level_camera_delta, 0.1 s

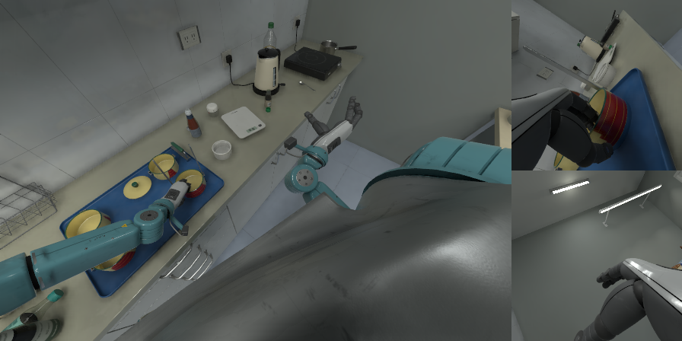R 204 295 406, 2 -6 100, 92 -39 -4, 96, tips 15 -12 123, 21 106 124, 4 106 125. L -277 601 296, -19 91 36, -24 31 -92, 26, tips 15 -26 124, 21 -67 125, 4 -67 126. Base. Head -34 56. Camera 1497, 0 83 56, 100 0 0

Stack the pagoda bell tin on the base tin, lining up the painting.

L500487500500500500501t500500500i500500500m500500500 B500500500
